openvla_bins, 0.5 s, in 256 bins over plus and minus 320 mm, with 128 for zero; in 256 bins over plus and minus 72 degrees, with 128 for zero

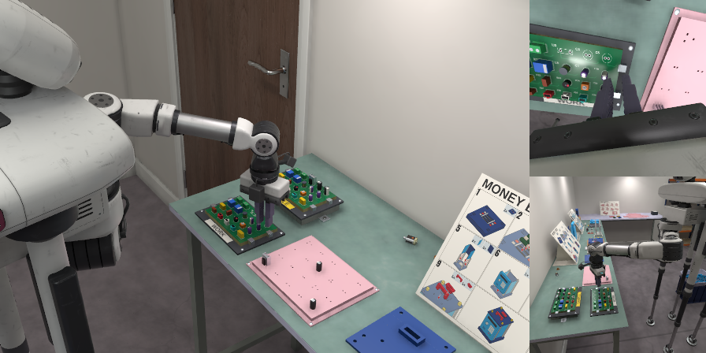R -1 105 1526, 0 85 53, 84 28 -45, 14. Base. Camera 953, 1 -85 -53

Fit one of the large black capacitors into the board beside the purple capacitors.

161 147 98 128 151 143 52 128 128 128
